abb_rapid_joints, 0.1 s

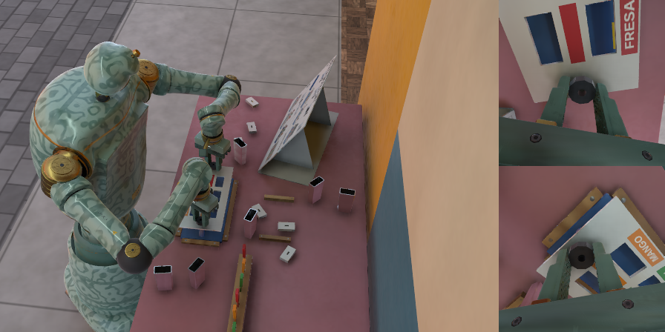R joints 85 29 -73 115 -147 130 145, 433 -89 905, 0 1 -100, -95 32 0, 27. L joints 76 38 -64 131 136 -142 -139, 382 145 905, 0 1 -100, -98 19 0, 29. Torso joints 246. Base. Camera 918 -1088 2244, -22 67 -71, 94 33 1
T_ROB_R: MoveAbsJ [85.3,28.7,-73.2,115.3,-146.6,130.0,145.0], vmax, fine, tool0;
T_ROB_R: g_MoveTo 27.0;
T_ROB_L: MoveAbsJ [76.1,38.1,-64.3,130.6,135.8,-142.4,-138.8], vmax, fine, tool0;
T_ROB_L: g_MoveTo 28.9;
Set_torso [245.7];
Set_base [0.0,0.0,0.0];

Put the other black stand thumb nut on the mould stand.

T_ROB_R: MoveAbsJ [85.2,28.7,-73.2,115.4,-146.4,129.9,144.7], vmax, fine, tool0;
T_ROB_R: g_MoveTo 17.9;
T_ROB_L: MoveAbsJ [76.3,37.8,-64.3,130.5,135.8,-142.2,-138.5], vmax, fine, tool0;
T_ROB_L: g_MoveTo 0.0;
Set_base [-0.1,0.0,0.0];
